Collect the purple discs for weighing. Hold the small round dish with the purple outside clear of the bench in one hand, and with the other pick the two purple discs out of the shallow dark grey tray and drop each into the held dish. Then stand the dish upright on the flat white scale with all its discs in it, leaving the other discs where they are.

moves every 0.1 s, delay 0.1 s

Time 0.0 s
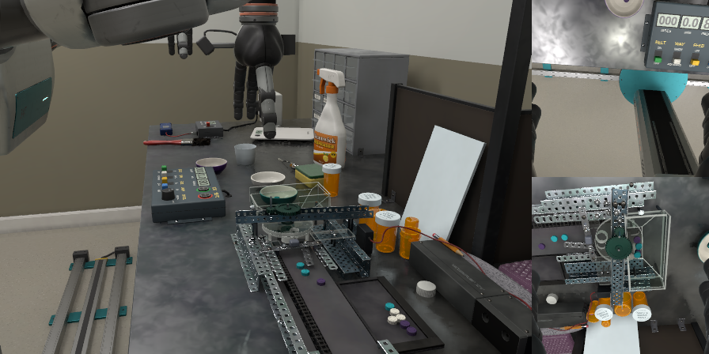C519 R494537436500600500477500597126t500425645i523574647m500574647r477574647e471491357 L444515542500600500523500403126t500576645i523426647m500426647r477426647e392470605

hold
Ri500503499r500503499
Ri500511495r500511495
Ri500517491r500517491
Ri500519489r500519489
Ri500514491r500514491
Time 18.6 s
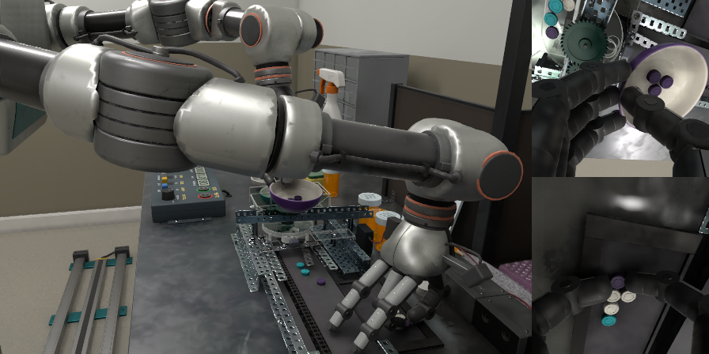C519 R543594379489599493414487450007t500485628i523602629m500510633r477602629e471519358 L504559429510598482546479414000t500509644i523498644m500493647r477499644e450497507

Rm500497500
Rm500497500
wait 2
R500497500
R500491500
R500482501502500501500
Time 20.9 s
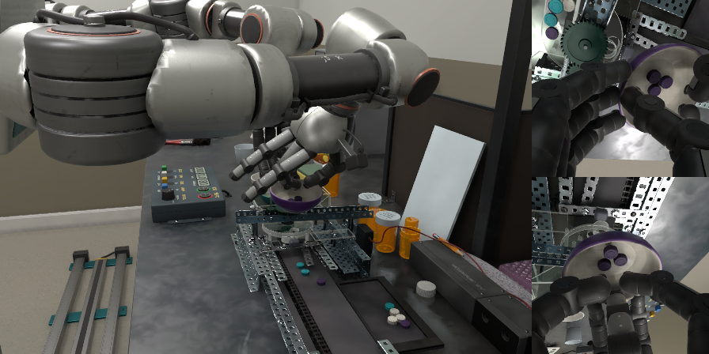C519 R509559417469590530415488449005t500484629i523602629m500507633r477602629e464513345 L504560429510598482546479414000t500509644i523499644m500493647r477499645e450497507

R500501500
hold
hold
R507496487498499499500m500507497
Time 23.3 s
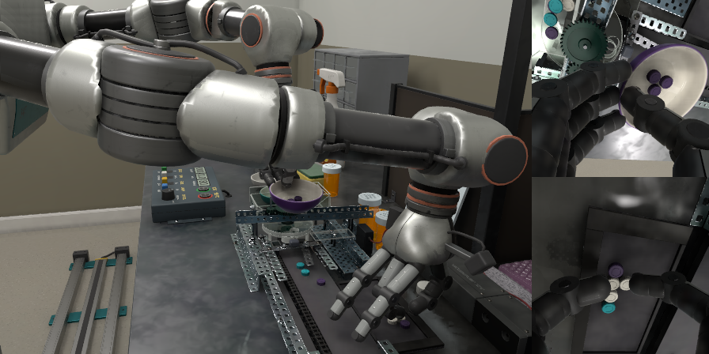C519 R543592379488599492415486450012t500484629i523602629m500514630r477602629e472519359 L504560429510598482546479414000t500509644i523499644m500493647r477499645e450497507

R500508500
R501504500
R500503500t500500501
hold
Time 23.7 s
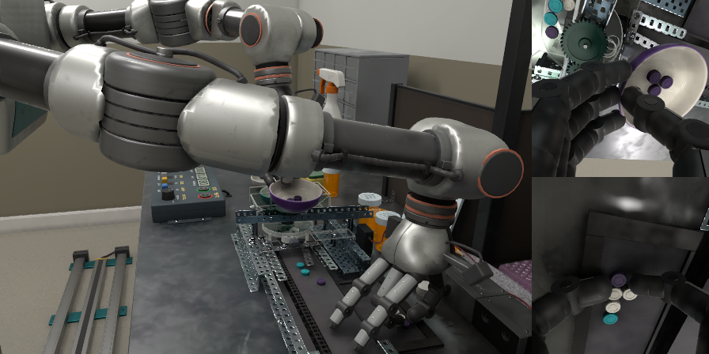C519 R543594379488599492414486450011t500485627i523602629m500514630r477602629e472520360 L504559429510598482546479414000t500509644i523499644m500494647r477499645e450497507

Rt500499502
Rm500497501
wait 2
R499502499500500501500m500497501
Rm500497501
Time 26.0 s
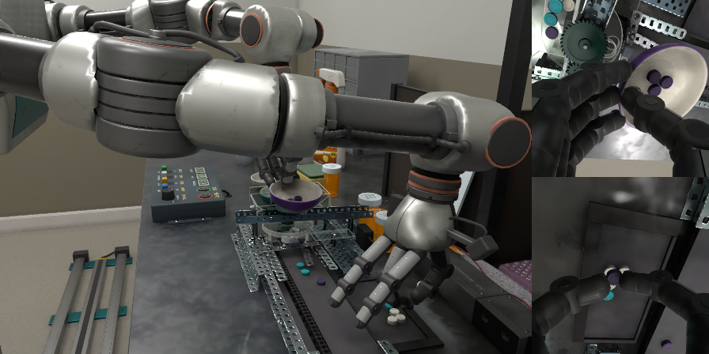C519 R543586379488599493414486450005t500483630i523602629m500507634r477602629e472516358 L504560429510598482546479414000t500509644i523499644m500494647r477499645e450497507

R497487503504500502500
R492474507507501504500
R484468514508501504500
R477467522509501504500e491488482
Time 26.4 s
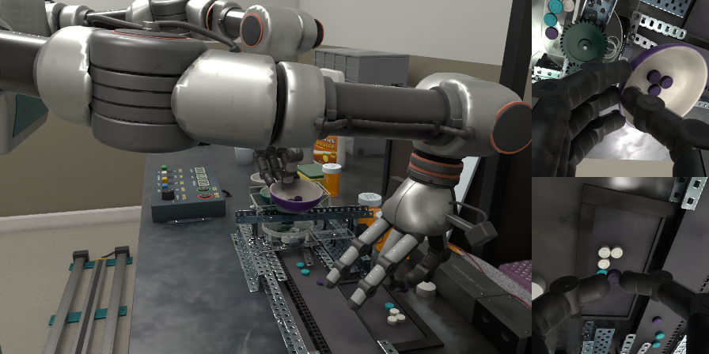C519 R539577383484599501415486450005t500483630i523602629m500507634r477602629e470513355 L504560429510598482546479414000t500509644i523499644m500494647r477499645e450497507

R473469525510501505500
R471471526510501506500
R471472527511501506500
R470473528511501506500
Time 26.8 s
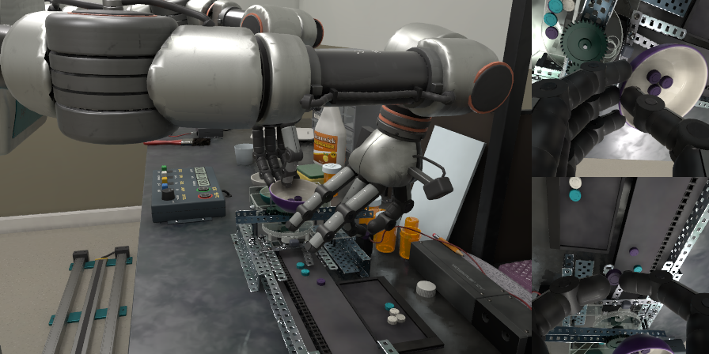C519 R527564394477596515415488449005t500483630i523602629m500507634r477602629e466510347 L504560429510598482546479414000t500509644i523499644m500494647r477499645e450497507

R471478529510501506500
R473484531509500506500
R477495531507500505500
R481504531505500503500
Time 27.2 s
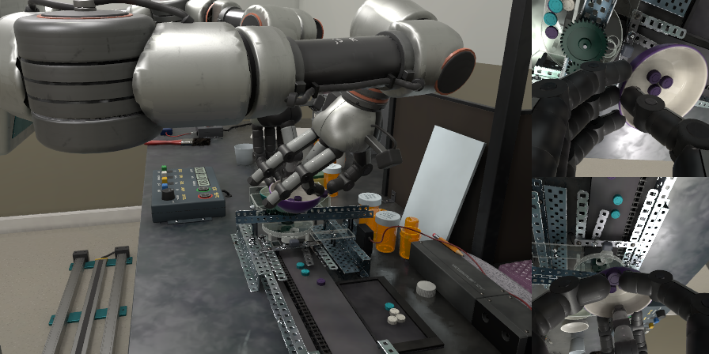C519 R515557407471592527415488449005t500483630i523602629m500507634r477602629e464511344 L504559429510598482546479414000t500509644i523499644m500494647r477499645e450497507

R485508527504500502500
R489507522503500502500
R494504513
R498502504
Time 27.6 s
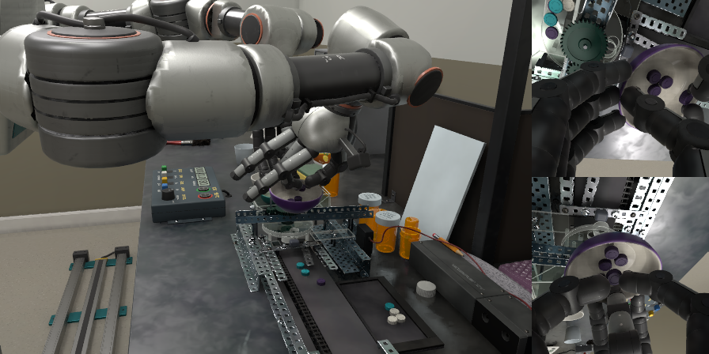C519 R510559417469590530415488448005t500483630i523602629m500507634r477602629e465514345 L504560429510598482546479414000t500509644i523499644m500494647r477499645e450497507

R499500500501500500500
hold
R500500500m500498499
Rm500499500
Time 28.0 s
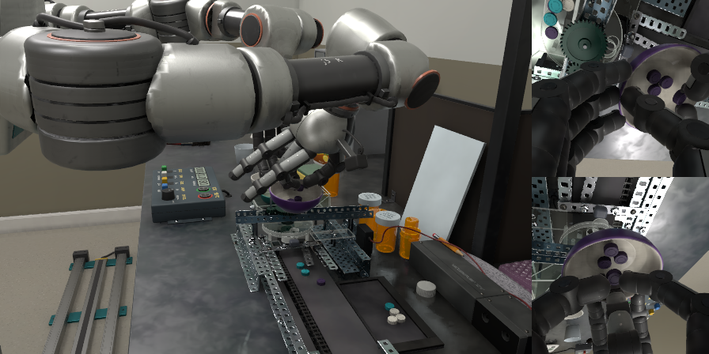C519 R509559417469590531415488448005t500483630i523602629m500507634r477602629e464514345 L504560429510598482546479414000t500509644i523499644m500494647r477499645e450497507

Rt500499500m500501500
Rt500498500m500502500
Rt500497500m500503500
Rt500494499m500509498
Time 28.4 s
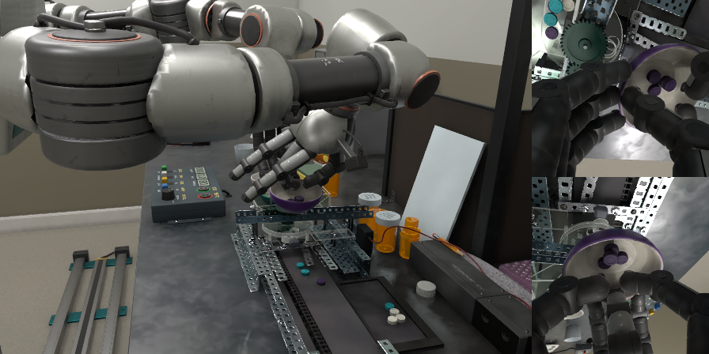C519 R509559417469590531415488448008t500482630i523602629m500508634r477602629e465514345 L504560429510598482546479414000t500509644i523499644m500494647r477499645e450497507

Rt500497499m500508497
Rt500499499m500506497
Rt500503500m500502498
Rt500504500
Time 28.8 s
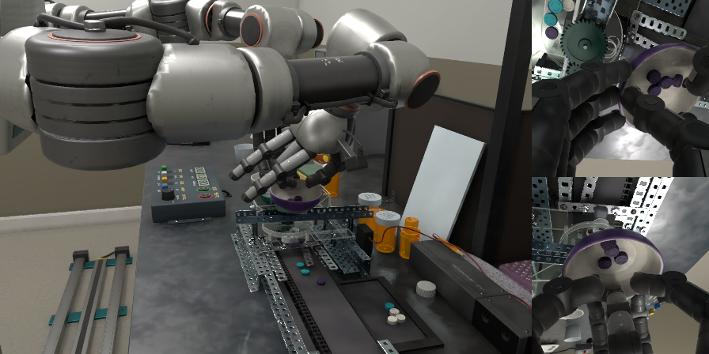C519 R509559417469590531415488448018t500480629i523602629m500515631r477602629e465514345 L504560429510598482546479414000t500509644i523499644m500494647r477499645e450497507

Rt500504500
hold
hold
R506496489498501499500
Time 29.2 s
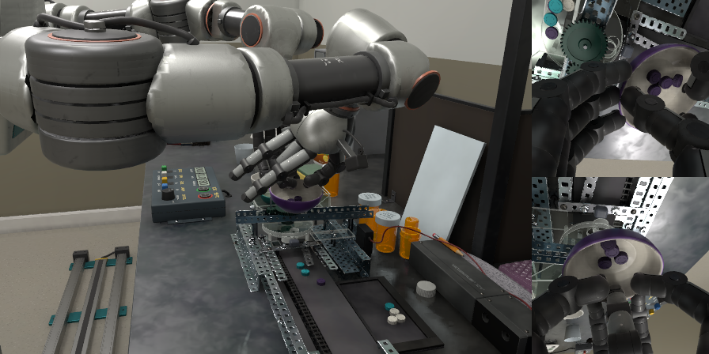C519 R509559417469590531415488448014t500483629i523602629m500515631r477602629e465514345 L504560429510598482546479414000t500509644i523499644m500494647r477499645e450497507

R511491478496502498500 L500499502499500500500
R510488468494502497500 L498497515497499499500
R506486461492502497500 L495496531495498498500
R499485458492503496500 L493494546493497497500t500490496i500504498m500513493
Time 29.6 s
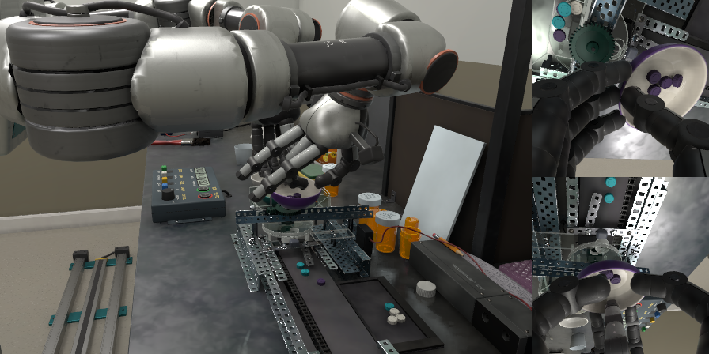C519 R514555403473593524413488452014t500484629i523602629m500515631r477602629e462510341 L503559436512597478547475415000t500509644i523499644m500494647r477499645e451495518

R492486458492503496500e480486476 L491494553492496497500
R489486458492503497500 L490495555494494498500
R489487460492502497500 L491497554498492500500e489489556
R491490467494502498500 L491499554500491501500e487488548
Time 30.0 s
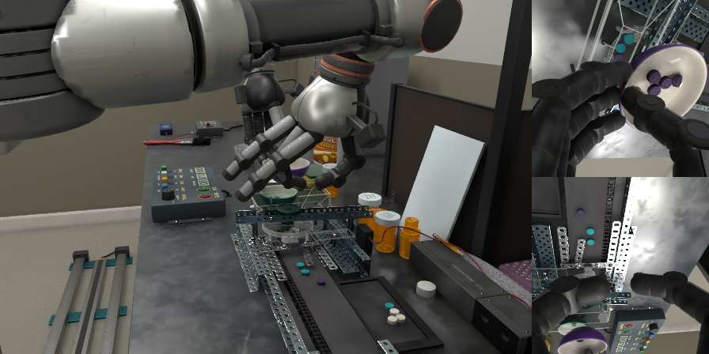C519 R510549385480597514411488457014t500484629i523602629m500515631r477602629e453505331 L499557459519594472553466422000t500509645i523499644m500494646r477499645e448491547

R493493476496501499500 L491500555500491501500
R497496488497500499500 L491500555500491501500
L491501555500491501500
L491500555500491501500
